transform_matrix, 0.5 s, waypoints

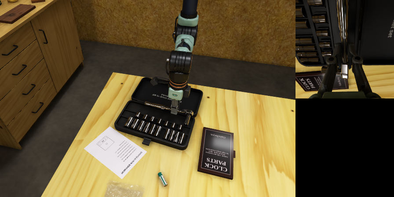R 294 9 980, 0 0 -100, -99 12 0, 10. Base. Camera 944 52 1657, -70 -17 -69, -23 97 0
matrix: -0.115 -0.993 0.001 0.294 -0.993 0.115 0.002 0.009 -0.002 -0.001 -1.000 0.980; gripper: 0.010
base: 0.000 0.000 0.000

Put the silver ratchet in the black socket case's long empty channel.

matrix: -0.128 -0.992 0.000 0.293 -0.992 0.128 -0.001 0.008 0.001 -0.001 -1.000 0.963; gripper: 0.000
